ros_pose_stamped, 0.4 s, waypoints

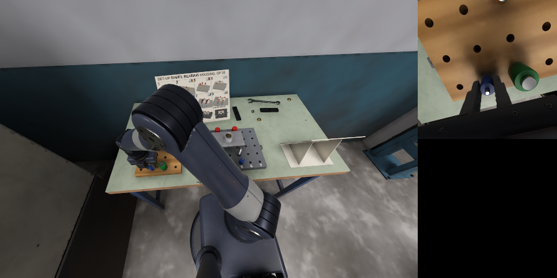R 319 410 54, 0 0 -100, -1 -100 0, 24. Base. Head -5 55. Camera 12 149 695, 57 -5 -82, -8 -100 0
pose: {position: {x: 0.3188, y: 0.4096, z: 0.0545}, orientation: {x: -1.000, y: 0.003, z: 0.001, w: 0.000}}
gripper: {position: 0.0237}
base: {forward: 0.0000, left: 0.0000, turn_left: 0.000}
head: {pan: -0.084, tilt: 0.960}

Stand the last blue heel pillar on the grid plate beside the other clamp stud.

pose: {position: {x: 0.3182, y: 0.4097, z: 0.0676}, orientation: {x: -1.000, y: 0.003, z: 0.000, w: 0.001}}
gripper: {position: 0.0000}
